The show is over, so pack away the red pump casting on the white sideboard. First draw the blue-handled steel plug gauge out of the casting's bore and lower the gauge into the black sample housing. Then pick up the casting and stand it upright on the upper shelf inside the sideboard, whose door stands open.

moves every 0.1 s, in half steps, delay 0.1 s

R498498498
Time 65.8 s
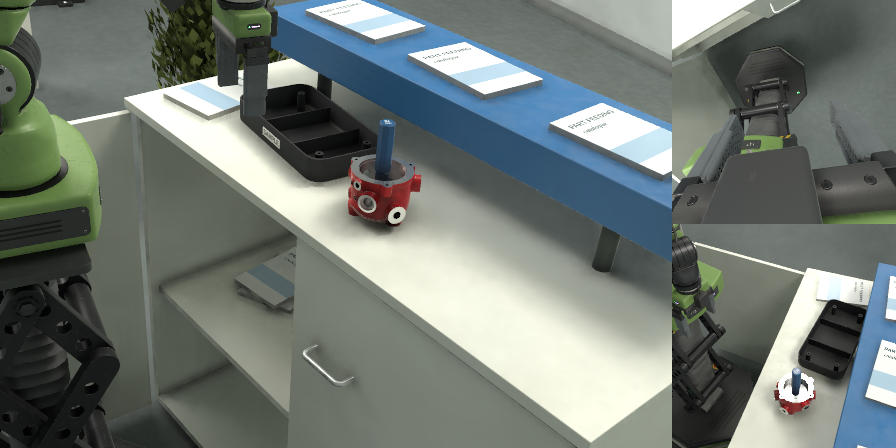C533 R474626516500600500544500410094e414542518

R502502502500500498500
R507508507503500496500
R519518517505498493500
R534530530508498487500
R546542542511496482500
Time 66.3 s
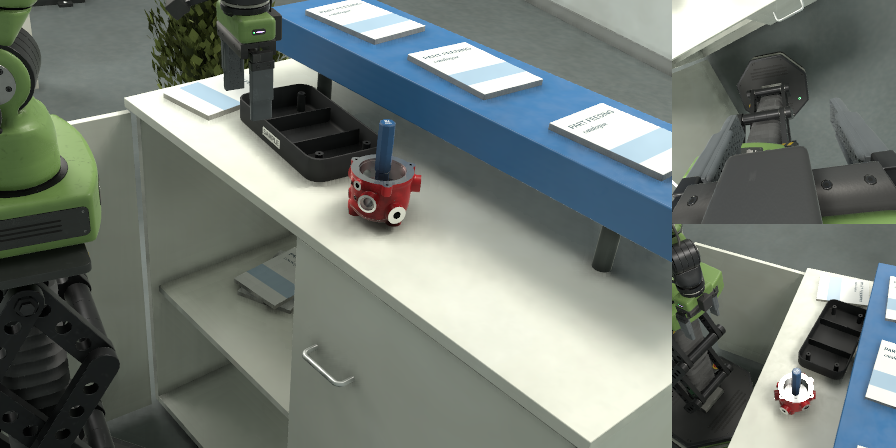C533 R477629519504600502545500411094e415542518

R556554554512496476500
R563558559515496472500
R565560563517496472500
R565560561517496472500
R565560561515496470500
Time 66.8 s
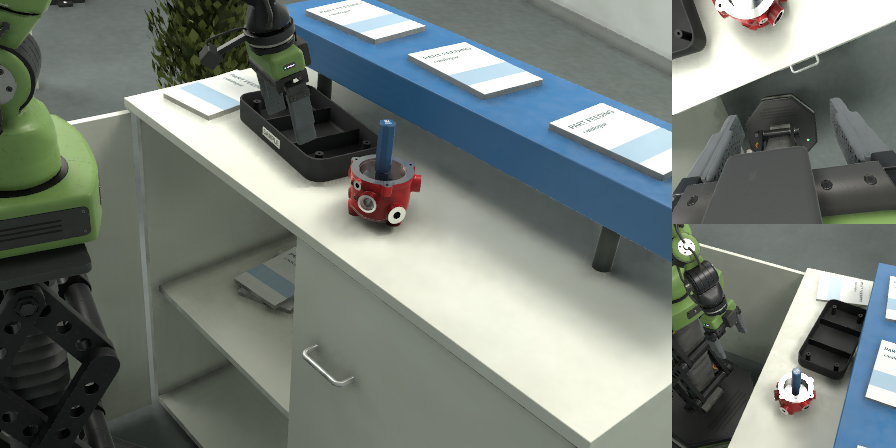C533 R493644533524596514548501412094e426546521

R563558561515496470500
R563556561517496472500
R558550554514496474500
R549544547512496478500
R535532534509496483500
